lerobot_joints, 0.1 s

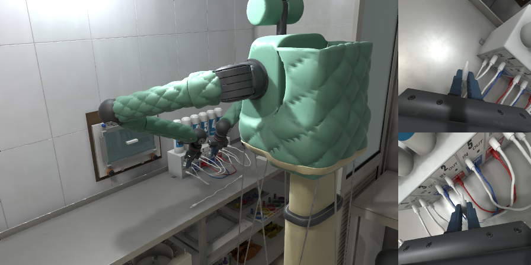R joints 84 36 -128 121 -147 63 -52, 622 -114 139, 43 1 -90, -30 -94 -15, 12. L joints 76 35 -119 121 -147 74 -47, 606 88 137, 43 6 -90, 45 -88 16, 12. Torso joints 924. Base. Camera -763 1078 880, 75 -59 -31, -63 -78 -4
{"right_j1.pos": 84.4, "right_j2.pos": 35.8, "right_j3.pos": -127.6, "right_j4.pos": 120.6, "right_j5.pos": -147.3, "right_j6.pos": 63.3, "right_j7.pos": -51.6, "right_grip.pos": 11, "left_j1.pos": 76.3, "left_j2.pos": 35.0, "left_j3.pos": -118.5, "left_j4.pos": 120.7, "left_j5.pos": -146.9, "left_j6.pos": 74.2, "left_j7.pos": -46.7, "left_grip.pos": 11, "t1.pos": 924.4, "forward.pos": 0.0, "left.pos": 0.0, "turn_left.pos": 0.0}

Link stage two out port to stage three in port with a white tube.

{"right_j1.pos": 83.4, "right_j2.pos": 41.0, "right_j3.pos": -125.1, "right_j4.pos": 118.8, "right_j5.pos": -147.4, "right_j6.pos": 55.3, "right_j7.pos": -65.5, "right_grip.pos": 0, "left_j1.pos": 77.8, "left_j2.pos": 30.9, "left_j3.pos": -118.3, "left_j4.pos": 117.0, "left_j5.pos": -145.9, "left_j6.pos": 68.6, "left_j7.pos": -53.9, "left_grip.pos": 0, "t1.pos": 924.7, "forward.pos": 0.0, "left.pos": 0.0, "turn_left.pos": 0.0}
